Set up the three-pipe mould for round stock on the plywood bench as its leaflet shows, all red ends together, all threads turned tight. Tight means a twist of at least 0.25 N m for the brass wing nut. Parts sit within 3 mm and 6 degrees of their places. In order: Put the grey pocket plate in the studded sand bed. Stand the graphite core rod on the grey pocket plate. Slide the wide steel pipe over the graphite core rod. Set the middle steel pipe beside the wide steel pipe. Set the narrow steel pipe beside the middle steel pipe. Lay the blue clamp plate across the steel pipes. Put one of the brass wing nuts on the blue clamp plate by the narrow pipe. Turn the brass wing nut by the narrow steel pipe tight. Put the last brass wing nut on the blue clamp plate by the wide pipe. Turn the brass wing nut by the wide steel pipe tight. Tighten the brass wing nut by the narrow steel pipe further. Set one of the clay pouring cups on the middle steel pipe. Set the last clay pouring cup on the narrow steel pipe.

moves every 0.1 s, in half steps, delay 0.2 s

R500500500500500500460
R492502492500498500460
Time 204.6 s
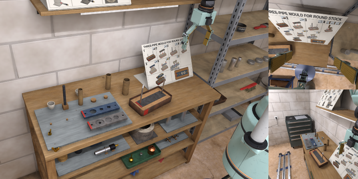C536 R618660598500600500585500552176e647483529

R481506483500494500460
R464510466500486500460
R447512451500480500460
R431514438500476500460
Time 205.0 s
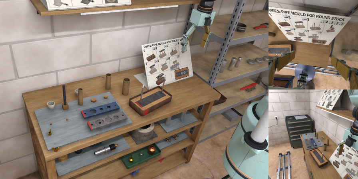C536 R614661594500600500583500556143e644483528

R424518430500474500460
R422520428500472502460
R420518426498472502460
R420518426498472502460
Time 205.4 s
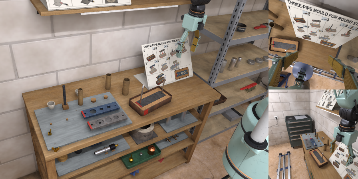C536 R599665580501600501571498571127e634483522

R418520428496472502463
R420520426496472502500
R420520426496470502500
R420518426498470504500
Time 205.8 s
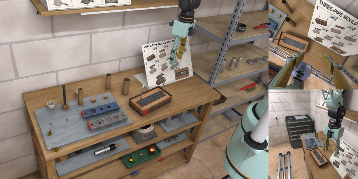C536 R582669565502600501554498584076e621484516

R420518428498472504500
R420518426496472504500
R418520426496472502500
R420520426496472502500
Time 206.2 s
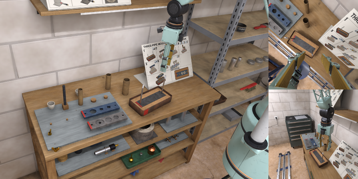C536 R565673549501600502535498594076e609487508

R418520426496472504500
R420518428496470504500
R420518428496470504500
R418520426498472504500
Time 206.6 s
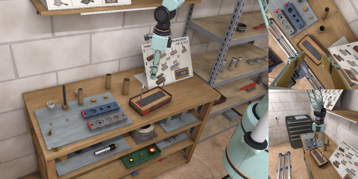C536 R548677533501600501514499599076e597491500

R420520426498472504500
R418520426496472502500
R418518426496472502500
R418520426498472504500
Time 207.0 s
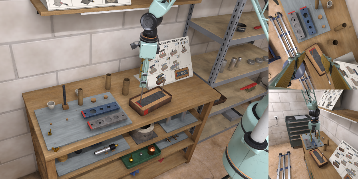C536 R531681518502600501493499600076e585495491

R420520426498472504500
R420524428496472504500
R420530430496472502500
R422540432498472504500
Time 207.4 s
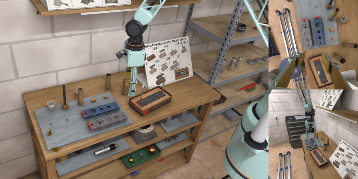C536 R514686502501600501473499596076e573502481

R426550434498474504500
R437562443498478504500
R447574455498482504500
R462576468496488504500
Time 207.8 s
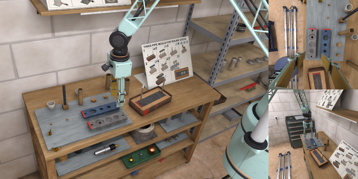C536 R499696488502600501455500589076e560513473

R477568481496494504500
R490552493498496504500
R498536498
R498520502
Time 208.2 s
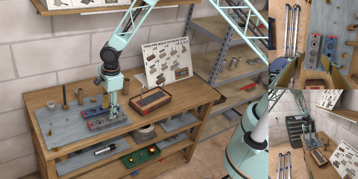C536 R493710483502600500449501586076e551524471

hold
hold
R502500500
hold
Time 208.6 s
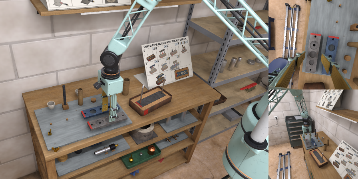C536 R493713483500600500449500586076e550526472

R500508500
R500520500
R500534498500502502500
R500542498
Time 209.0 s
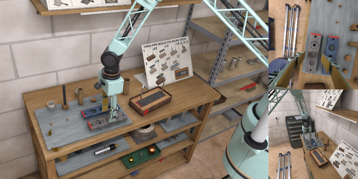C536 R493715483500600500449500586076e549527472

R502536498
R500526498
R500514498
hold
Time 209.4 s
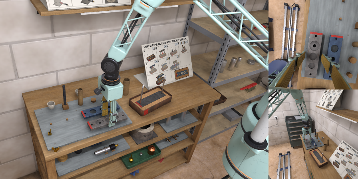C536 R493722483500600500450500587076e546532473

hold
R500498500500500500460
R500500500500500500460
R500500500500500500460
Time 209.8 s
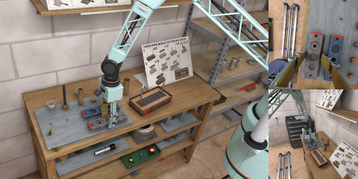C536 R493723483500600500450500587074e545533473

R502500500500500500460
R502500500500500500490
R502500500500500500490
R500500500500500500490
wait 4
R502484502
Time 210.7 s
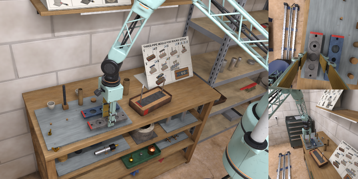C536 R493723483499600500450500587057e545533473

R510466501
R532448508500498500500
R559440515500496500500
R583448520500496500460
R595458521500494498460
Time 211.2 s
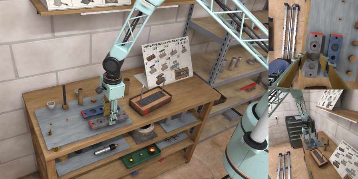C536 R498716484499600500449499586059e552524474

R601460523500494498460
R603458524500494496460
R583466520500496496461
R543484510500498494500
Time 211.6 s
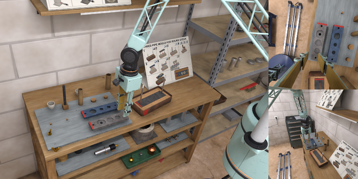C536 R518706489497600501446498584032e564510478

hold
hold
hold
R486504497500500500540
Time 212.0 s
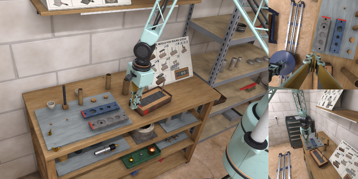C536 R526703491498600500444499583000e567508479

R468512492500502500540
R445520487500504500540
R427526482500504500540
R415528481500504500540
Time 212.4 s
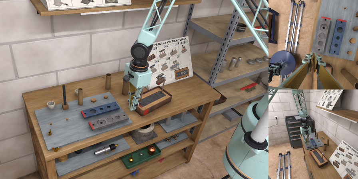C536 R521704490499600500445499584016e563511478

R413528481500504500538
R423524482500504502500
R439520485500504502500
R457514490
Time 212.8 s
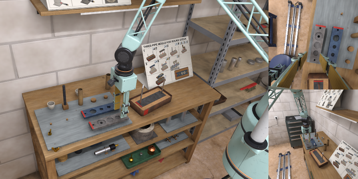C536 R504710486501600500448501585074e554521474

R474510493500502504500
R488504497
hold
hold
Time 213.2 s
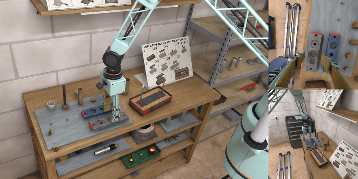C536 R496713483501600500449500586076e551525472

hold
R500512500
R500526500
R498540498
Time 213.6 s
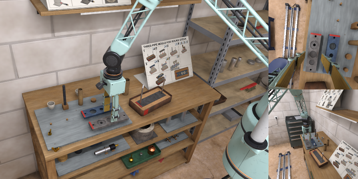C536 R495713483500600500449500586076e550525472

R498540498
R498532498
R498522500
hold
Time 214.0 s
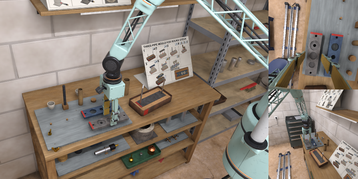C536 R495721483500600500449500586076e546531473

hold
hold
R500500500500500502460
R500502500500500502460
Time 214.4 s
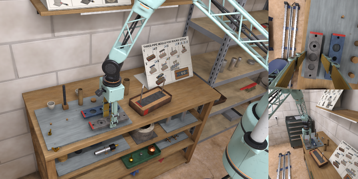C536 R495723483500600500449500586076e546532473

R500500500500500500460
hold
R500500500500500500460
R500500500500500500490
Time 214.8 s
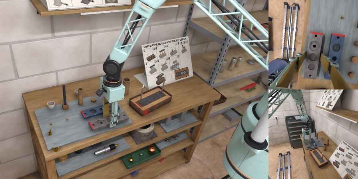C536 R495723483500600500449499586058e546532473

R500500500500500500490
R500500500500500500490
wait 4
R502484500
R508468502
R530448508500498500500
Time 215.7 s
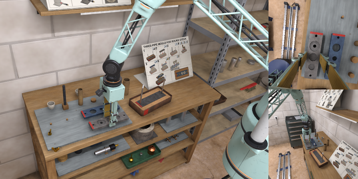C536 R495723483500600500449500586057e546532473

R559440515500496500500
R583434520498496500500
R597438523498496496500
R599444525500494494500
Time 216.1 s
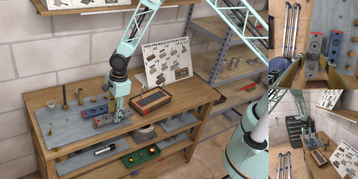C536 R506713486497600500447498585057e555520475

R599450523500494494500
R599450523500494494500
R599450523500494494500
R598450527500494494500
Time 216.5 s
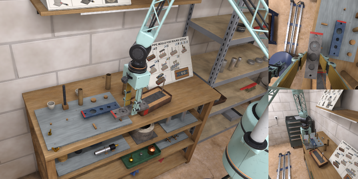C536 R527703491498600500443499582057e567507480

R598450529500496494500
R594448535500496496500
R588450543500494496500
R575450560500494496500
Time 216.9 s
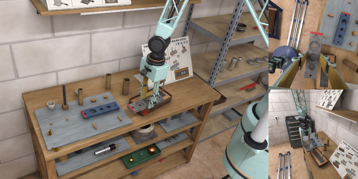C536 R547694497498600500440499580057e581496485

R556454577500494496500
R537458588
R519462593502496496500
R510470582
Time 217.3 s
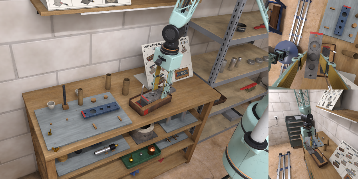C536 R560685512499600498436501577057e595489494

R508474566504498500500
R504480546
R504482530
R501488514
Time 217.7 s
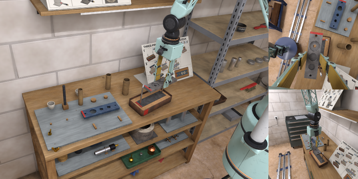C536 R563681526500600499435501576057e601488501

hold
R498492500
hold
R498492502
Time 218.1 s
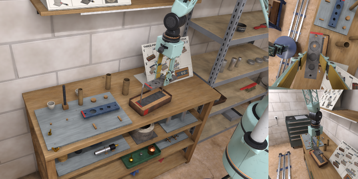C536 R563681528500600500435500576057e602488501

R489492513
R479492523
R468492532
R466492534502498502500
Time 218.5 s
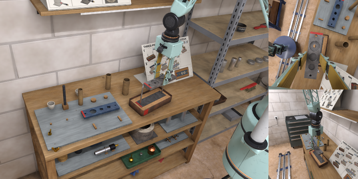C536 R560681531500600500435500576057e601489503

R473498527
R485502515
R494508504
R498508500
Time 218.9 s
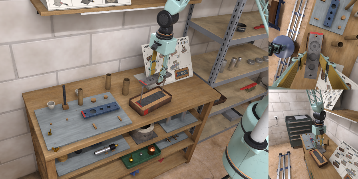C536 R555682536500600500434500575057e598492505

R500512500
R500520500
R500534500
R498544500
